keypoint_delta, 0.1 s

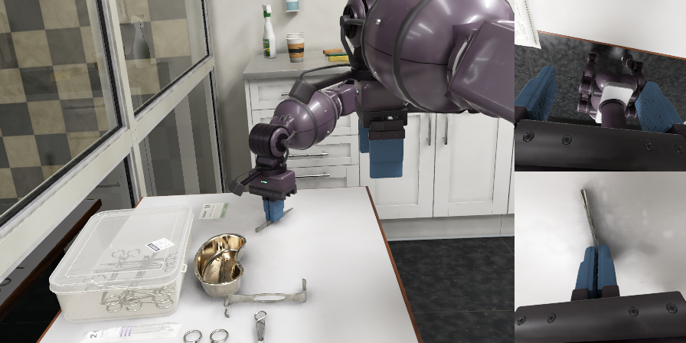R 1 486 1091, 0 100 0, -78 0 62, 2. L 144 220 660, 0 100 0, 7 0 100, 94. Camera 505, -3 33 94, 100 8 0

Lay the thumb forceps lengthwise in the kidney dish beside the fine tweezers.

R500480499496499503503499498 L500500500
